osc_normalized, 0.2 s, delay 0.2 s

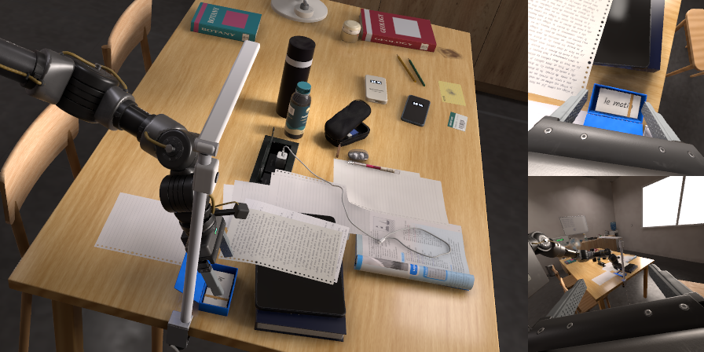R 504 -56 483, -7 100 -7, 99 8 11, 110. L 456 729 60, 29 32 -90, 74 -67 0, 95. Camera 1160 182 1072, -58 50 -64, 55 82 15

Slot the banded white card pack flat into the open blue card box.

[0.000, 0.000, 0.000, 0.000, 0.000, 0.000, -1.00, -0.110, 0.067, 0.028, 0.000, 0.000, 0.000, -0.97]
